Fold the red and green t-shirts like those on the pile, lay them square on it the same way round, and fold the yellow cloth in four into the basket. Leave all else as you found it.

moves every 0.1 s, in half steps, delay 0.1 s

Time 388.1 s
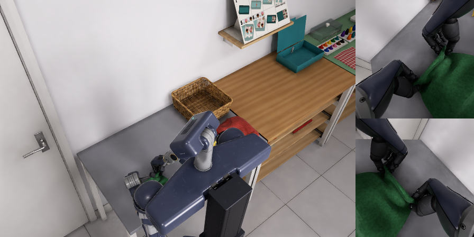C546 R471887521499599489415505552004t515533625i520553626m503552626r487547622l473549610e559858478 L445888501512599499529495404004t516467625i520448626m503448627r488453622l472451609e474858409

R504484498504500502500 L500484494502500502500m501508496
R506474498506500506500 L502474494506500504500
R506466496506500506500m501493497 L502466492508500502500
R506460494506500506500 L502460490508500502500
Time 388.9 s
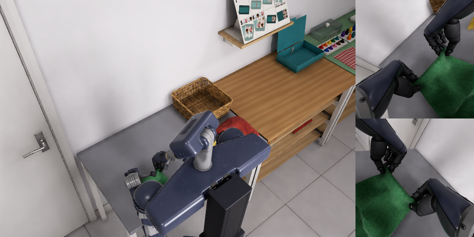C546 R472874519490599495415494552004t515533625i522553626m503552627r487548622l473549610e560858473 L447874499508599508528505404004t516467625i520448626m503448627r488453622l472451609e474858405

R508464490504500506500 L506464488506500502500
R508470490504500504500 L506470490506500500500
R506478494 L504478492504500500500
R504486496500500502500 L502486496i500514495
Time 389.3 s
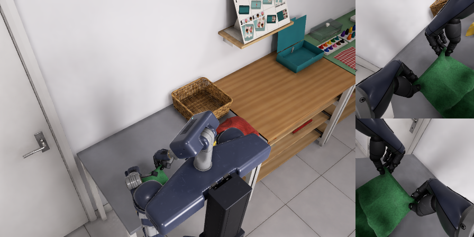C546 R474867518487599497415490552004t515533625i522553626m503552627r487548622l473549610e560858472 L448867498507599512528509405004t516466625i520448626m503448627r488453622l472451609e474858404

hold
L500498498
hold
Lm501508496
hold
R502498498502500500500 L502498498502500500500
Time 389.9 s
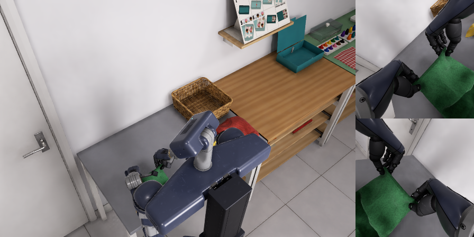C546 R474867517486599497415490552004t515533625i522553626m503552627r487548622l473549610e560858471 L448867497507599512528510405004t517467625i523448626m504448627r488453622l472451609e474858404

R504492496502500502500 L504492496
R504482492 L504482494504500502500
R506468490502500506500 L508468490506500504500
R509454486506500508500 L510454488510500504500
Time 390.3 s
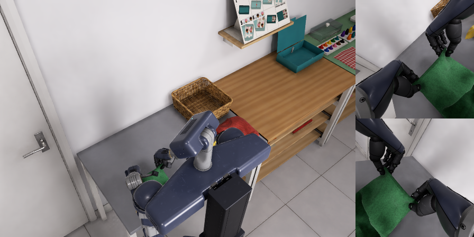C546 R474862516483599499415486551004t515533625i522553626m503552627r487548622l473549610e560858471 L449861496506599516528514405004t517467625i523448626m504448627r488453622l472451609e474858403

R511440484506500508500 L513440486512500502500
R509432486506500510500 L510432488512500502500
R504430494506500510500i498486495 L508430494512500504500
R502430500506500510500 L504430500510500504500
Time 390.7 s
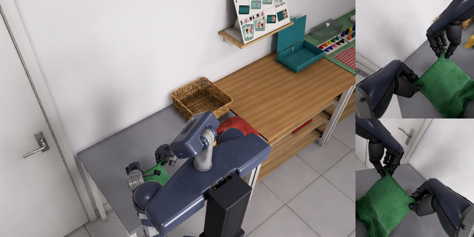C546 R475847514476597503417478551004t515534625i522553626m503552627r487548622l473549610e559858476 L450847495503597525528523407004t517467625i523448626m504448627r488453622l472451609e474858405

R502428502506500508500 L502428502510500502500
R502430504506500508500m501492496 L500428504510500502500
R500430508506500508500 L498430508510502502500
R496430512504500508500e470476601 L496432512508500502500
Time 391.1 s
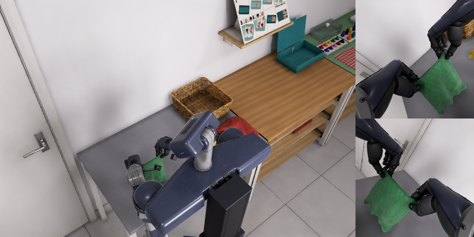C546 R475833516470595507418471550004t515534625i522552626m504552627r487548622l473549610e554857494 L450833497501595531527530408003t517467625i523448626m504448627r488453622l472451609e474858422

R489434520504498508500e468468599 L489436520508500502500e502480604
R485440529504498508500e469464587 L485440529508500502500
R481446535504500506500 L481444535508500502500
R476448539504500506500 L476448539508500502500
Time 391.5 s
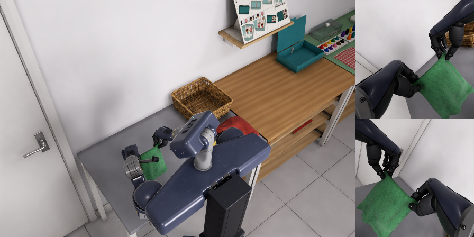C546 R471820522465593510420465549004t515534625i522552626m504552627r487548622l473549610e547849514 L447820503500593537527535410003t517467625i523448626m504448627r488453622l472451609e474853444

R472452543504500506500 L472452541506500502500
R472456545504500506500 L472456543506500502500
R472462547 L470460547506500502500
R470466549502500504500 L470464549
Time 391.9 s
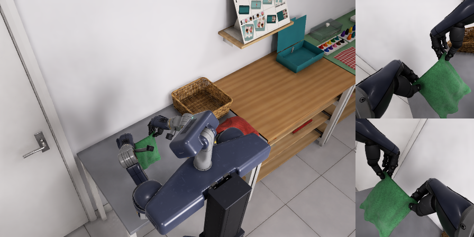C546 R465811533462592511421462548004t515534625i522553626m504552627r487548622l473549610e542841524 L440811513499592540526539412003t517467625i523448626m504448627r488453622l472451609e470845457

R470470547502500504500 L470472545504500500500
R474478539 L474478539504500500500
R483486527502502502500 L481486527504500502500
R489492516 L489492516
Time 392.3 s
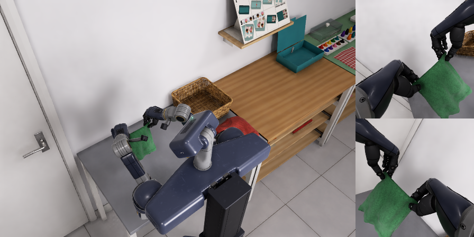C546 R459806542461591512422460548004t515534625i522553626m504552627r487548622l473549610e539837529 L434806523498591542526541412003t517467625i523448626m504448627r488453622l472451609e467840464

R496494506502500502500
L500496498
hold
hold
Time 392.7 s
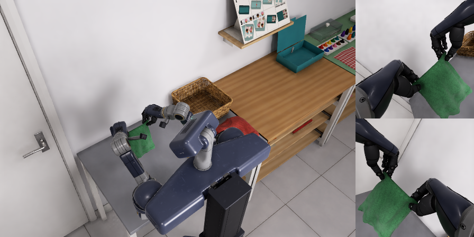C546 R459805543460591513422459547004t515534625i522553626m504552627r487548622l473549610e539836529 L434805523498591542526541413003t517467625i523448626m504448627r488453622l472451609e467839464

hold
hold
R502498496
L500500496
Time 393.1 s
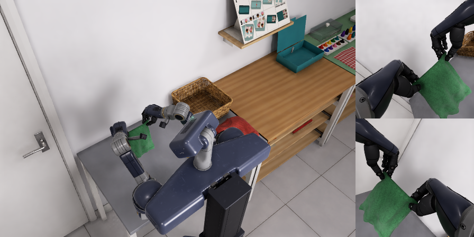C546 R459805543460591513422459547004t515534625i522553626m504552627r487548622l473549610e539836529 L434805523498591542526541413003t517467625i523448626m504448627r488453622l472451609e467839464

R500498496
hold
hold
hold
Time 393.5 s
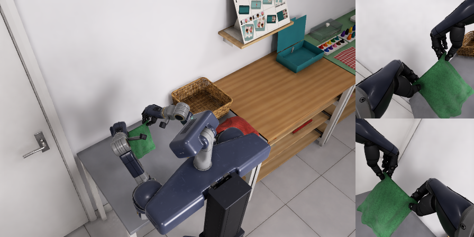C546 R458805542460591513422459547004t515534625i522553626m504552627r487548622l473549610e539836529 L434806523498591542526541413003t517467625i523448626m504448627r488453622l472451609e467839464

hold
hold
hold
hold
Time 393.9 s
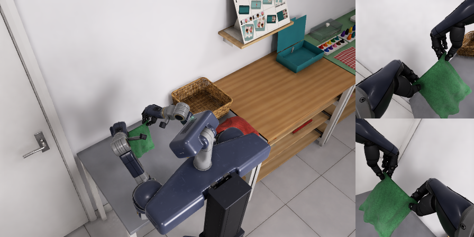C546 R459805542460591513422459547004t515534625i522553626m504552627r487548622l473549610e539836529 L434806523498591542526541413003t517467625i523448626m504448627r488453622l472451609e467839464

hold
hold
hold
B499497500
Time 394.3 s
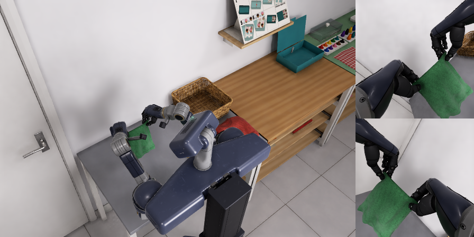C546 R459805542460591513422459547004t515534625i522553626m504552627r487548622l473549610e539836529 L434806523498591542526541413003t517467625i523448626m504448627r488453622l472451609e467839464

B498491500
B496483500
B494476500
B492470499
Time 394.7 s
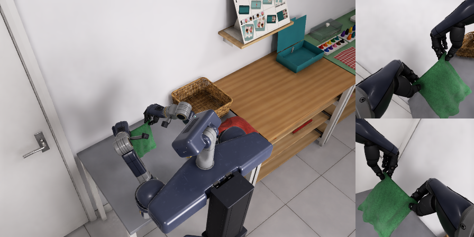C546 R464805545460591513422459547004t515534625i522553626m504552627r487548622l473549610e545836532 L439806526498591542526541413003t517467625i523448626m504448627r488453622l472451609e473839467

B491464499
B489458499
B488452499
B487447499
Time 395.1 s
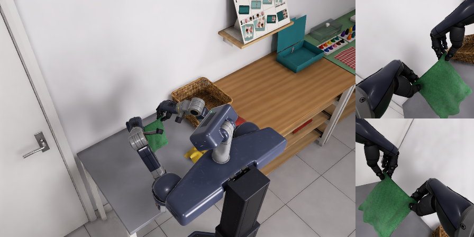C546 R484805554460591513422459548004t515534625i522553626m504552627r487548622l473549610e563836539 L460806534498591542525541413003t517467625i523448626m504448627r488453622l472451609e490839474

B486443499
B484440498
B483437498
B483434499
